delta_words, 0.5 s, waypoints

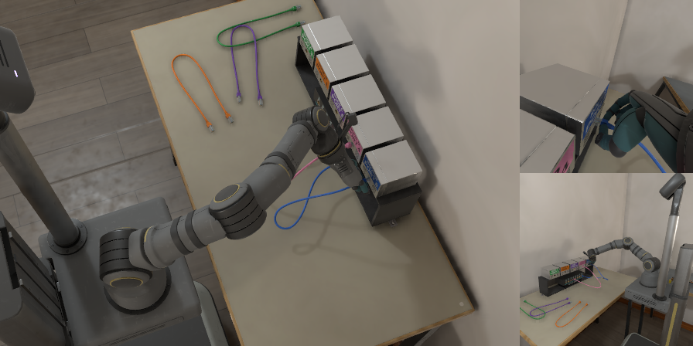R 274 1403 685, 51 85 15, 29 -1 -96, 2, tips 13 29 90, 15 49 92, 5 37 53. Base. Camera 2351, 2 89 45, 100 -2 0

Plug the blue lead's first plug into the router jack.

R right 13 away 4 tipaway 0 close 2t505527479i507473472m500500501 B500500500
